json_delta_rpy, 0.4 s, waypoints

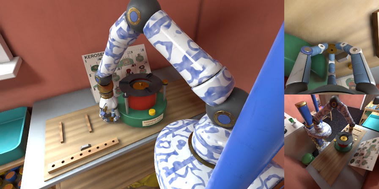R 483 228 806, 0 0 -100, 88 48 0, 24, tips 0 -19 147, 17 10 147, -18 11 147. Base. Camera -107 336 1366, 73 -36 -58, -46 -89 -3

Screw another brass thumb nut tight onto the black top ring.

{"arm": {"position": {"x": 0.0, "y": 2.1, "z": 6.1}, "rotation": {"roll": 0.0, "pitch": 0.0, "yaw": 2.0}, "grip": 0.05, "thumb": {"thumb_x": 0.0, "thumb_y": 10.6, "thumb_z": -5.6}, "index": {"index_x": -14.5, "index_y": -8.1, "index_z": -7.5}, "middle": {"middle_x": 14.3, "middle_y": -8.9, "middle_z": -7.9}}, "base": {"forward": 0.0, "left": 0.1, "turn_left": 0.0}}
